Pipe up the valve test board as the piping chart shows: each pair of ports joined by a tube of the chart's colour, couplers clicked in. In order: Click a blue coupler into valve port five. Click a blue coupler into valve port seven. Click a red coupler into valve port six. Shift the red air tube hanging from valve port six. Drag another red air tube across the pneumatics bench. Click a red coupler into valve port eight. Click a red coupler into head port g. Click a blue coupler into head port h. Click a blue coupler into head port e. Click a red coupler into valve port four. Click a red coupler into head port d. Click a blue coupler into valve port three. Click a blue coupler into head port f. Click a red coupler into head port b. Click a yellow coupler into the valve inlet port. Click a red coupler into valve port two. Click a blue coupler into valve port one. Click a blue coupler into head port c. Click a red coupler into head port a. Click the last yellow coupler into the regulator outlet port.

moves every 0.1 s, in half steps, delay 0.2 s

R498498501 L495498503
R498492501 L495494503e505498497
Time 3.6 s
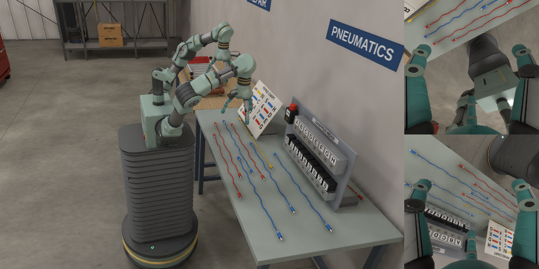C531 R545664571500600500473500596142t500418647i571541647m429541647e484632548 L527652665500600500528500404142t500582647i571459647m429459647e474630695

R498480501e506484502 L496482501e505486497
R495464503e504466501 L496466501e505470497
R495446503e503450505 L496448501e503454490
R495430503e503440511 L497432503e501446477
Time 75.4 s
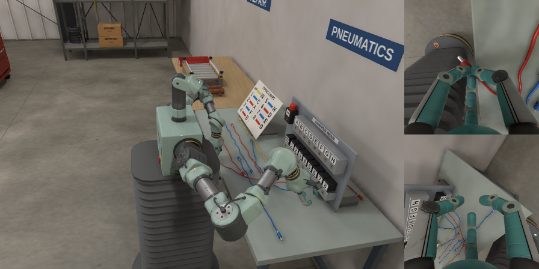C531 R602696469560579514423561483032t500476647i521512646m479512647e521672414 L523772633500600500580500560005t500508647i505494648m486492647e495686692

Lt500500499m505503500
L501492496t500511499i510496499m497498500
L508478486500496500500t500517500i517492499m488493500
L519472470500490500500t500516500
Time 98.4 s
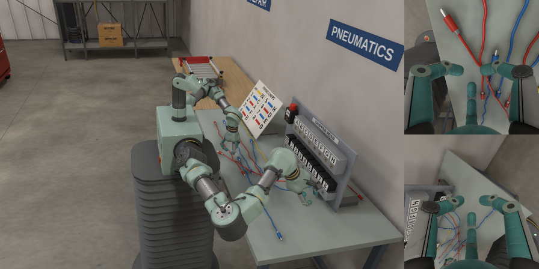C531 R602696469560579514423561483032t500476647i521512646m479512647e521672413 L546761633500600500574500568035t500526634i522487634m478487634e507680687

Lt500539503i536479503m464480503
Lt500525499i522488498m478487498
Lt500513498
Lt500506499i503498499m497498499
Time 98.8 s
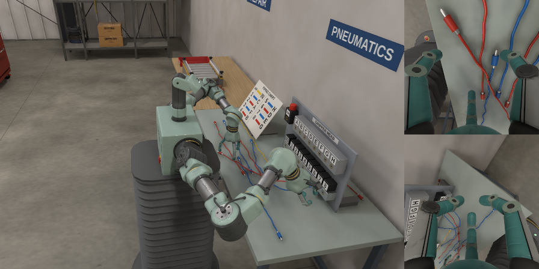C531 R602696469560579514423562483032t500476647i521512646m479512647e521672413 L546761633500600500574500568140t500577648i568461648m432461648e507680687

Lt500503499
hold
Rt500495502i504502502m496502502 Lt500499500
Rt500480505i517510505m482510505 Lt500499500
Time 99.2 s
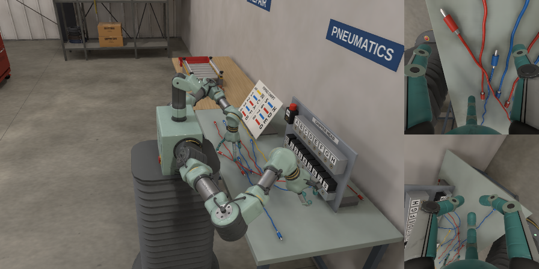C531 R602696469560579514423562483032t500476647i521512646m479512647e521672413 L546761633500600500574500568142t500583647i571459647m429459647e507680687

Rt500462504i533519504m465520504
Rt500452498i538522499m461523499
Rt500464495i534520495m467519495
Rt500480495
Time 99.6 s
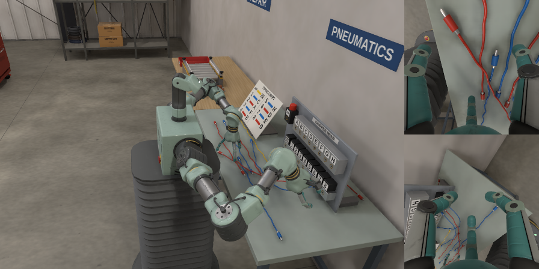C531 R602696469560579514423562483088t500447652i544525652m455526652e521672413 L546761633500600500574500568142t500582647i571459647m429459647e507680687

Ri510506497
Rt500497499
hold
Rt500502500i499499500m501500500 Lt500498500i499501500m501501500
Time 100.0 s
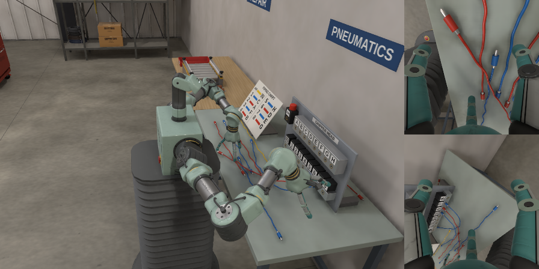C531 R602696469560579514423562483142t500418647i571541647m430541647e521672413 L546761633500600500574500568142t500582647i571459647m429459647e507680687

R495494509498494501500t500513500i491495500m508495500 L499484510t500490500i492505500m509505500
R491488522495488503500i490494500m510494500 L503464524t500488500i490506500m510506500
R486482540490476505500t500510499i491495499m508495499 L508436544502504494500t500490499i491505499m510505499
R481474557485468508500t500506499i491495499m508495499 L508412563504510487500t500493499i492505499m509505499
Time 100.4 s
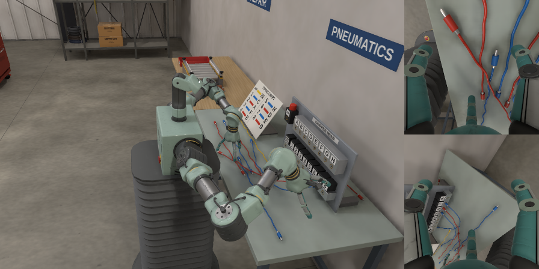C531 R602696470560579514423561482133t500426647i565538647m435538648e521671414 L546760634500600500574500568134t500575647i565462647m435463647e506679688

R475470568482460511500t500505500i490495500m509495500 L509394574506518479500t500494500i491505500m510506500
R474468574480456511500t500505500i490494500m510495500 L509386580509524471500t500495500i490506500m511506500
R474468574482456511500t500506500i489494500m510494500e539430537 L510386578510528467500t500494500i490506500m511506500
R476470574482454511500t500507500i490494500m510494500 L509390576512528466500t500493500i490506500m511506500
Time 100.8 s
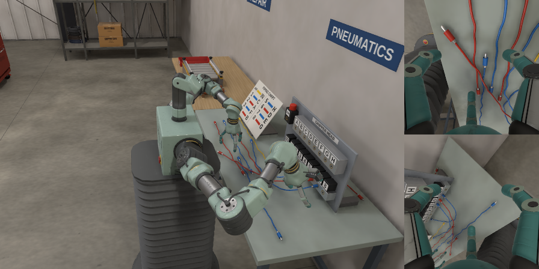C531 R599692479552584518426555461107t500436646i552530647m448530647e526664417 L549745645509600502578492562106t500564647i552470647m449471646e494673692

R476468572482456511500t500508500i490494500m510494500 L510394572515530465500t500492500i490506500m511506500
R476470572479456513500t500508500i490494495m510494497 L508396571517528465500t500491500i490506500m510506500
R476468574479456513500t500508500i490494492m510494493 L508398569519528464500t500491500i490506500m510506500
R476470574479454513500t500509500i489493487m510494489 L508398571519528464500t500491500i489506500m510506500
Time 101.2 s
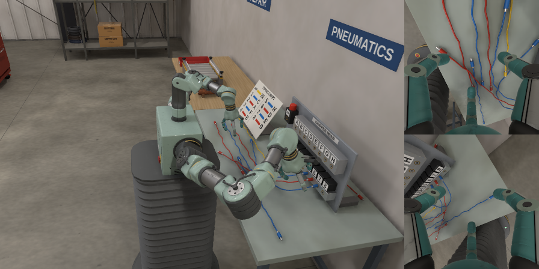C531 R595687491542588520435545439081t500446646i539522645m460523646e532653423 L551728656528596506584472548080t500554646i540477647m462478646e478671695

R477470575482454511500t500511497i490494491m511494489 L509396574521528465500t500489500i489506500m510506500
R476470574482454511500t500512493i490494495m510494493 L510392576523526465500t500488500i489506500m510506500
R476470574482456511500t500512489i492495498m509495496 L510394572522524469500t500488500i490506500m508505500
R476468574482456511500t500512490m506497499e536436574 L509402566518520474500t500488500i495503500m504503500
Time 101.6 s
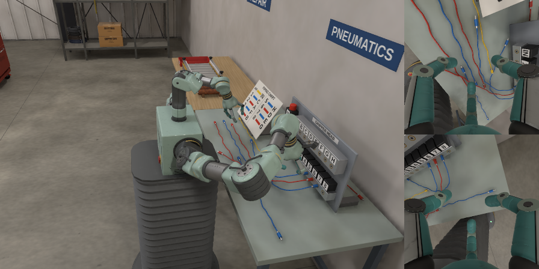C531 R592683503531593519450533420051t500459643i525514634m474515634e538643432 L553712668547588510582452531053t500541647i527484647m474485647e465674696

R476468574482456511500t500510493m504498499e535436579 L507418554515514479500t500488500i496502500m503502500
R478470573481456513500t500507497m502499500 L504438541510510486500t500499500i497502499m503502499
R478470573482456511500t500505499i499500500 L501460523507506492500t500497498i492505497m508504497
R476470572482456511500t500504500 L500478513t500495500i499500500m501500500
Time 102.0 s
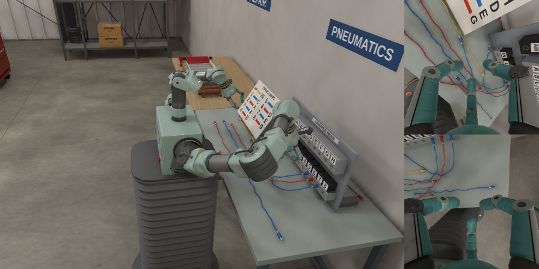C531 R588678515521597516469522407033t500473633i520511633m480512632e544633444 L555698678559580512578440518035t500528647i521488647m479488646e460675696

R476470572482456511500t500494502i497498499m503498499 Lt500495499i497502499m503501499
R474470572481456513500t500502500i499500500m500499500 Lt500493498i493504497m506504497
R476470574481454513500 L499496498t500499501i503498501m497499501
R476470574482454511500 Li505497502
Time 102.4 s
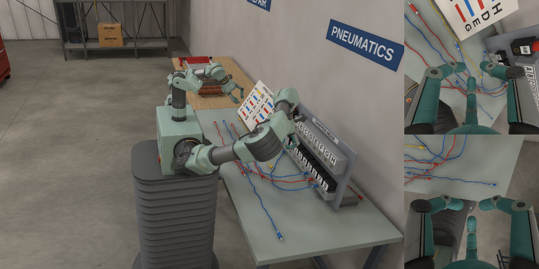C531 R584674526511599509491510401031t500472634i518510632m481511632e548625457 L556696680560579512577438516024t500523645i516491645m484491644e459675696

R477472570482458511500i501500500m500501500
R479474563483462509500i501500500m500501500
R481480549487470509500
R485484535490478505500
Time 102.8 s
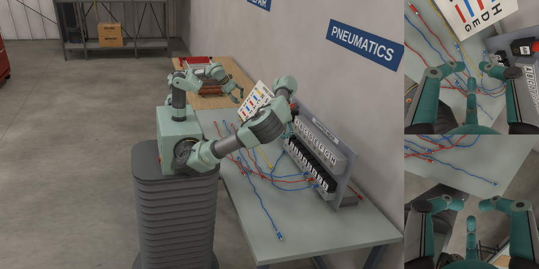C531 R581670536504600502512501401029t500477633i519511632m481511632e551619473 L556696680560579513577438517030t500524647i520489647m480489646e459675696

R490490520495486503500
hold
hold
hold
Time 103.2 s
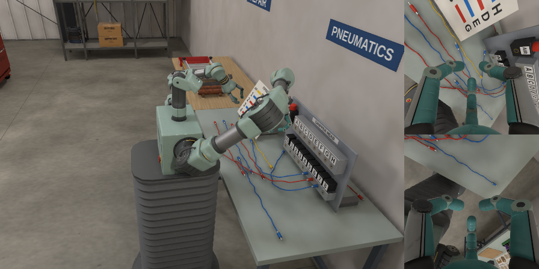C531 R579668542501600496524496403029t500477633i519511632m481511632e551617480 L556696680560579512577438517031t500524647i520488647m480489646e459675696

hold
hold
hold
hold
R498498493 L497496495
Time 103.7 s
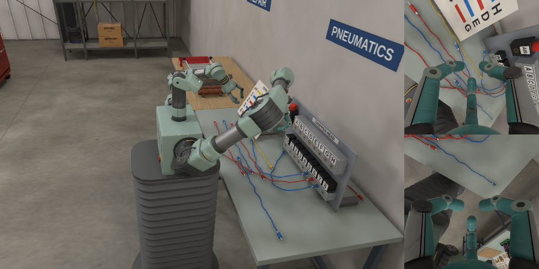C531 R579668543501600496525496403029t500477633i519511632m481511632e551617480 L556696680560579512577438517031t500524647i520488647m480489646e459675696

R498498491
hold
hold
hold
hold
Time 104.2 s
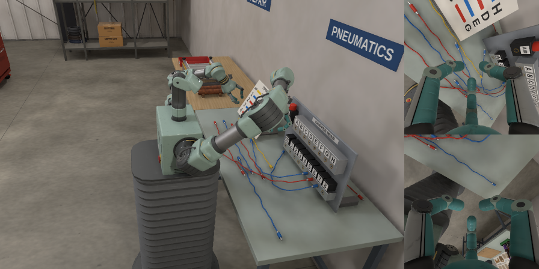C531 R579668542501600496525496403029t500477633i519511632m481511632e551617479 L556696679560579512577438517031t500524647i520488647m480489646e459675696

L497496497
B499498503
B496494507
B493489513
B490484519
B487479526
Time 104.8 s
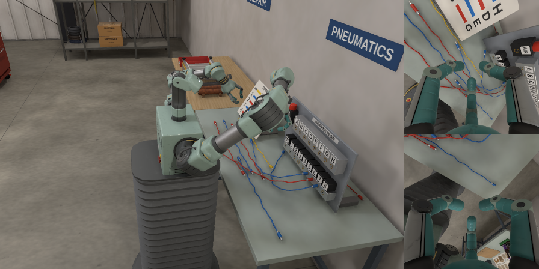C531 R579668543501600496526496403029t500477633i519511632m481511632e551617478 L554696679560579513577439518031t500524647i520488647m480489646e456675693

B484474532
B481469538
B478464543
B476460548
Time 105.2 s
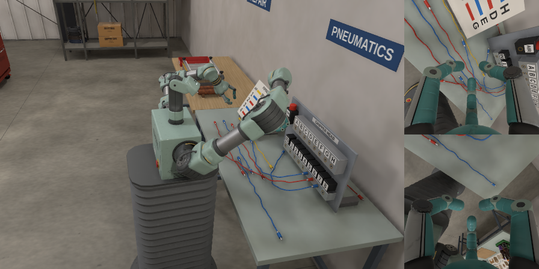C531 R576668540502600496533496406029t500477633i519511632m481511632e553617474 L540695675559579518575438523031t500524647i520488647m480489646e440675681

B474456552
B472452557
B470448562
B469445566
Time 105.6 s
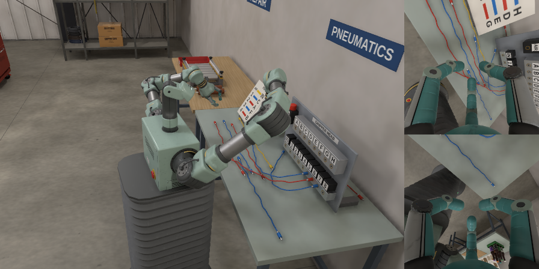C531 R570668537502600497546496411029t500477633i519511632m481511632e557617468 L516696665556579526571438534031t500524647i520488647m480489646e415675656

B467442569
B466439572
B465437575
B464435578
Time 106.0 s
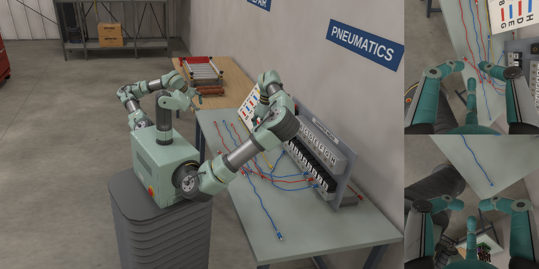C531 R564668531503600497562496421029t500477633i519511632m481511632e564617461 L486696647550579536564438546031t500524647i520488647m480489646e389675618

B462433580
B462432581
B462431581
B462430582
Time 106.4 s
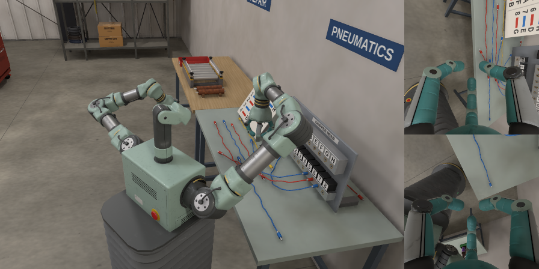C531 R557668522503600498579496439029t500477633i519511632m481511632e574617455 L453696615540579547550438561031t500524647i520488647m480489646e368675568

B461430583
B462431582
B462432581
B463433580
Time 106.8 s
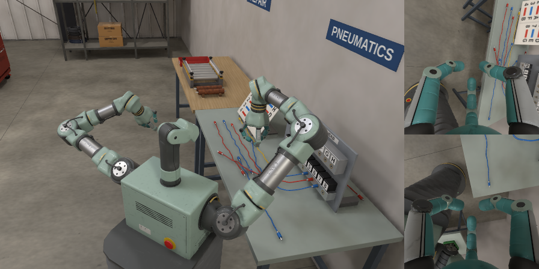C531 R554668511504600499591496459029t500477633i519511632m481511632e585617451 L431695578528579555535438571031t500524647i520488647m480489646e358675513

B463434578
B464436575
B465439573
B467441570
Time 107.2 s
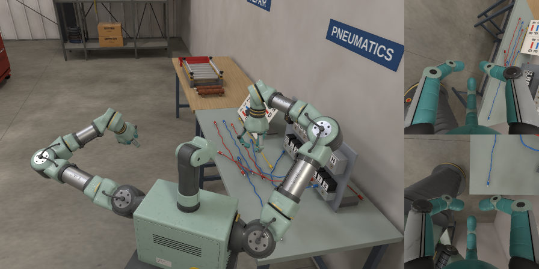C531 R552668503504600499597496478029t500477633i519511632m481511632e596617449 L419696544516579559520438576031t500524647i520488647m480489646e362675460

B469444566
B470448562
B472452558
B474455554
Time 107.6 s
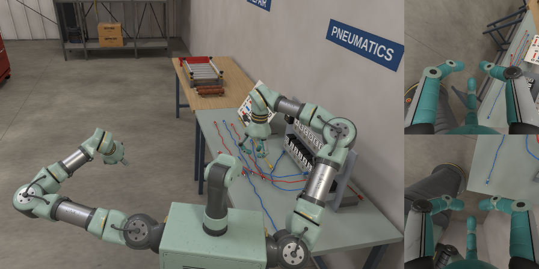C531 R553668494504600500600496497029t500477633i519511632m481511632e606617450 L414695508505579562505438579031t500524647i520488647m480489646e373675416

B476459549
B478464544
B481469538
B484473532
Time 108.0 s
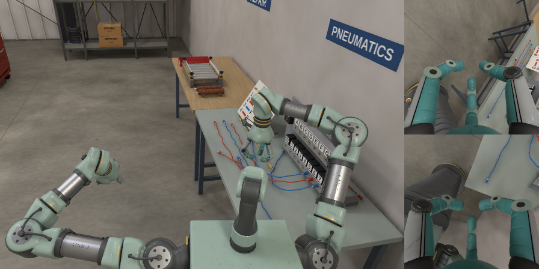C531 R554668486504600501599496513029t500477633i519511632m481511632e613617451 L415695478494579561492438578031t500524647i520488647m480489646e388675385

B487478527
B489483521
B492488515
B495493508
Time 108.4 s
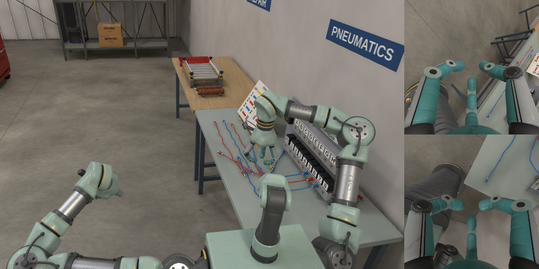C531 R556668483504600501598496521029t500477633i519511632m481511632e617617453 L418695465490579561486438578031t500524647i520488647m480489646e398675368

B499496503
B501491500
B502480500
R510500501 B503467500
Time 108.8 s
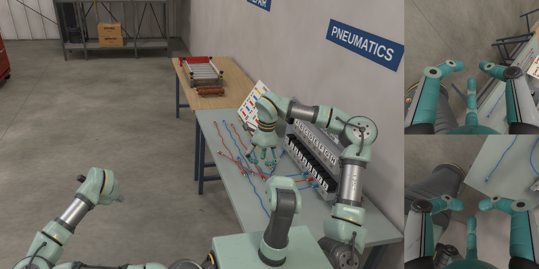C531 R556668482504600501597496523029t500477633i519511632m481511632e619617453 L419695461489579561485438577031t500524647i520488647m480489646e401675366

B505456499
B506446499
B506438499
B507433499
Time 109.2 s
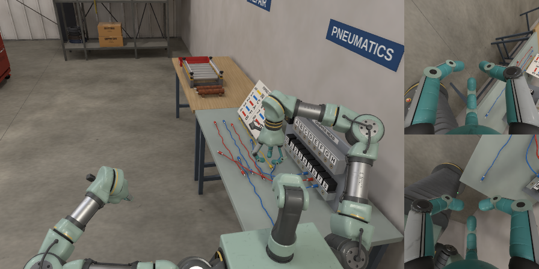C531 R570668487504600501597496523029t500477633i519511632m481511632e636617458 L432696465489579561485438577031t500524647i520488647m480489646e417674372

B507431499
B507431499
B507433500
B507438499
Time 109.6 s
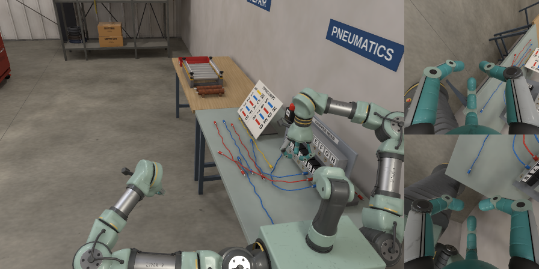C531 R597668495504600501597496522029t500477633i519511632m481511632e662617466 L459695474489579560485438577031t500524647i520488647m480489646e443675379

B506445499
B504454499
B503464500
B502477500
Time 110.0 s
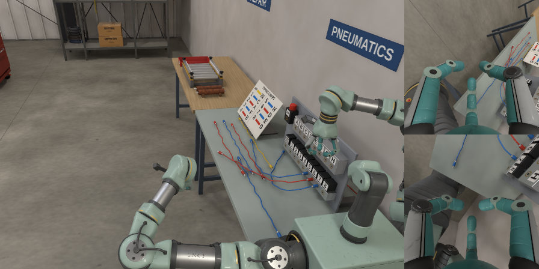C531 R623669503503600501597497522029t500477633i519511632m481511632e684617473 L485695482489579560485439578031t500524647i520488647m480489646e465675386

B501489500
hold
hold
hold
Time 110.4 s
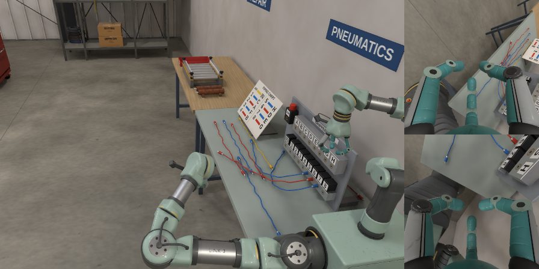C531 R629668504503600501597497522029t500477633i519511632m481511632e690617474 L491695484489579561486438577031t500524647i520488647m480489646e471675387

hold
hold
hold
R503498497 B505497502
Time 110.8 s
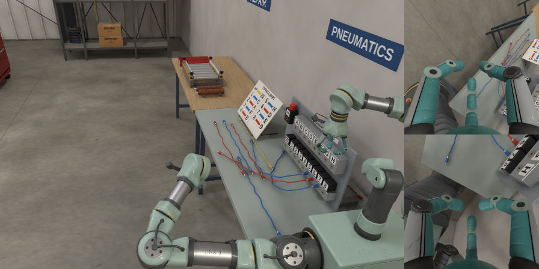C531 R627668504504600501597496522029t500477633i519511632m481511632e690617474 L490696483489579561485438577031t500524647i520488647m480489646e471675388

B513493504
B518491506
B513493504
L505498506
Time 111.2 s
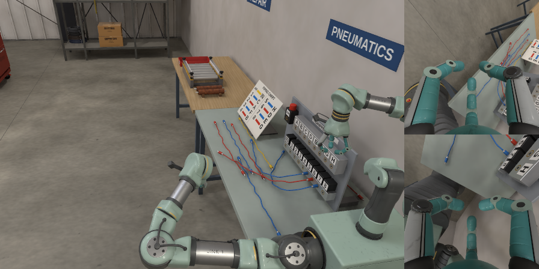C531 R628668506504600502597496523029t500477633i519511632m481511632e690617479 L490695485489578561485438577031t500524647i520488647m480489646e473675391

hold
hold
hold
hold
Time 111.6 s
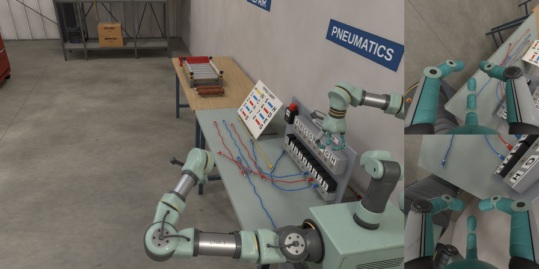C531 R629669511504600501597496523029t500477633i519511632m481511632e691617481 L491696489488579560484439577031t500524647i520488647m480489646e473676391

hold
hold
hold
hold
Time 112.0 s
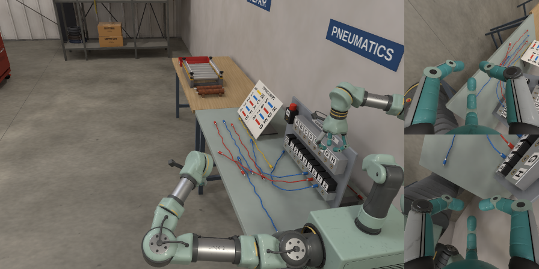C531 R628668510504600501597496524029t500477633i519511632m481511632e691617481 L491696488488579560484439577031t500524647i520488647m480489646e473675392

hold
hold
hold
hold
